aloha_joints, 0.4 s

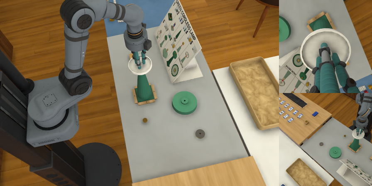R joints -24 -1 15 115 -16 59 88, 480 198 293, 0 0 -100, -98 -21 0, 25. Torso joints 864. Camera 420 -563 1244, 2 53 -85, 98 -19 -10
[-0.426, -0.025, 0.254, 2.010, -0.277, 1.026, 1.534, 0.20, 0.864]

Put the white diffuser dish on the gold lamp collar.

[-0.431, -0.017, 0.296, 2.054, -0.246, 0.924, 1.562, 0.12, 0.864]
